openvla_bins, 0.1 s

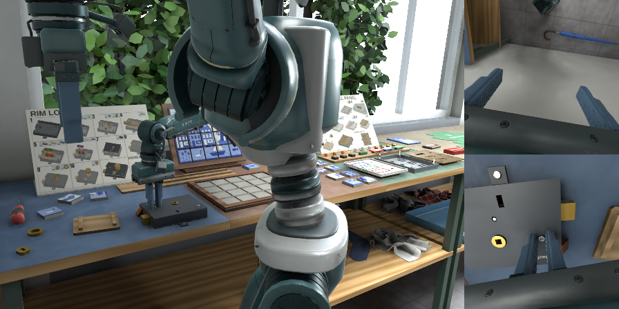R -221 140 1084, -2 97 26, -78 15 -61, 14. L -219 -40 513, -1 97 25, 43 23 -87, 110. Base. Camera 452, 2 -97 -25

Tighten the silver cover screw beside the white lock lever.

128 128 128 129 87 118 32 128 128 128 128 128 128 255 128 128 128
